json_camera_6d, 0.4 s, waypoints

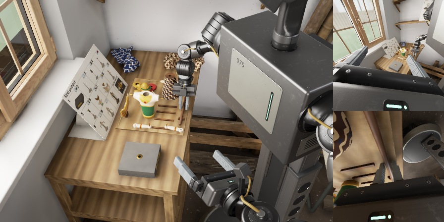R 88 -21 1717, -2 91 41, 98 9 -16, 20. L 78 115 797, -50 -53 69, 83 -5 56, 110. Base. Camera 1941, -5 -72 -69
{"right": {"position": [0.088, -0.021, 1.717], "rotation": [0.183, -0.400, 0.898, 0.983, 0.093, -0.159], "gripper": 0.020}, "left": {"position": [0.078, 0.115, 0.797], "rotation": [0.259, -0.847, -0.463, 0.827, -0.053, 0.559], "gripper": 0.110}, "base": [0.000, 0.000, 0.000]}

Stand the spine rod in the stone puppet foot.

{"right": {"position": [0.088, -0.024, 1.714], "rotation": [0.182, -0.400, 0.898, 0.983, 0.093, -0.158], "gripper": 0.000}, "left": {"position": [0.078, 0.115, 0.797], "rotation": [0.259, -0.847, -0.464, 0.827, -0.053, 0.559], "gripper": 0.110}, "base": [0.000, 0.000, 0.000]}
